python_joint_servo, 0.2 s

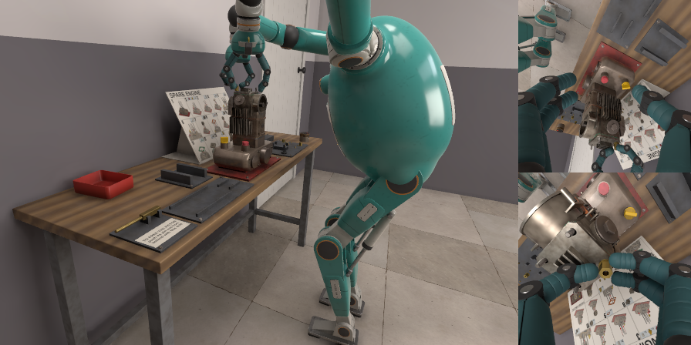R joints 119 16 -68 70 94 -98 30, 462 133 975, 0 0 -100, 64 77 0, 11, tips 0 -15 129, 12 13 130, -12 14 131. L joints 93 125 -61 136 122 -72 -121, 327 326 1003, 11 -24 -97, 91 42 0, 63, tips 0 41 145, 12 -39 147, -12 -39 147. Torso joints 419. Base. Camera -89 1158 1063, 38 -86 -33, -91 -42 4
right.servo_j([2.085, 0.280, -1.186, 1.229, 1.640, -1.708, 0.527])
right.gripper.move(0.011)
right.move_thumb(0.000, -0.015, 0.129)
right.move_index(0.012, 0.013, 0.130)
right.move_middle(-0.012, 0.014, 0.131)
left.servo_j([1.623, 2.173, -1.070, 2.365, 2.137, -1.249, -2.103])
left.gripper.move(0.063)
left.move_thumb(0.000, 0.041, 0.145)
left.move_index(0.012, -0.039, 0.147)
left.move_middle(-0.012, -0.039, 0.147)
torso.move(0.419)
base.move(0.000, 0.000, 0.000)

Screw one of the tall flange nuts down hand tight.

right.servo_j([2.073, 0.285, -1.171, 1.247, 1.626, -1.719, 0.003])
right.gripper.move(0.012)
right.move_thumb(0.000, -0.014, 0.129)
right.move_middle(-0.012, 0.015, 0.131)
left.servo_j([1.621, 2.171, -1.072, 2.365, 2.134, -1.248, -2.103])
left.move_index(0.012, -0.040, 0.147)
